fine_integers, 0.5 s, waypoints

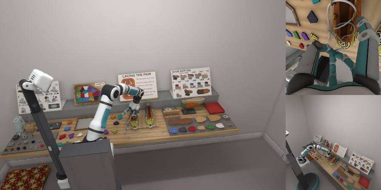R 539 -265 143, -2 33 -94, -80 -57 -18, 0, tips 0 -8 133, 89 -29 145, 6 8 133, -5 2 132, -100 -32 140. Base. Camera -833 -279 1203, 85 -6 -53, -10 -99 -5
53910,-26507,14251,-25371,12756,2481,0,0,-825,13304,8865,-2881,14505,650,802,13272,-451,245,13228,-9967,-3235,14020,0,0,0

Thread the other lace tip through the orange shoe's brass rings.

58149,-26348,11451,-23290,15779,4190,0,0,-380,12966,8911,-2890,14493,372,514,13007,-124,169,13019,-9961,-3262,14010,-14,-23,-3
